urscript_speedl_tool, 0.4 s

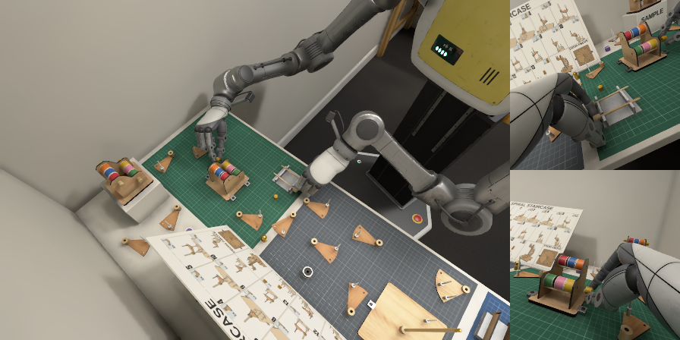R -143 694 444, 6 70 -71, -55 -57 -61, 1, tips 16 38 135, 17 62 136, 7 47 75, -11 44 67. L 112 726 369, -27 96 6, 66 14 74, 1, tips 18 -38 122, 19 -63 124, 7 -47 80, -11 -43 71. Base. Camera 737, -3 87 50, 100 4 0

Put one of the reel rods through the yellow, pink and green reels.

speedl(in_tool([0.000, 0.000, 0.000, 0.00, 0.00, 0.00]), a=5) # right
rq_move(255) # right
set_thumb([0.000, 0.000, 0.000]) # right
set_index([0.000, 0.000, 0.000]) # right
set_middle([0.000, 0.000, 0.000]) # right
set_ring([0.000, 0.000, 0.000]) # right
speedl(in_tool([0.004, -0.002, -0.020, 0.00, 0.00, 0.00]), a=5) # left
rq_move(255) # left
set_thumb([-0.002, -0.004, -0.004]) # left
set_index([-0.001, 0.001, -0.005]) # left
set_middle([0.000, 0.001, -0.008]) # left
set_ring([0.000, 0.001, -0.007]) # left
set_base([0.000, 0.000, 0.000])
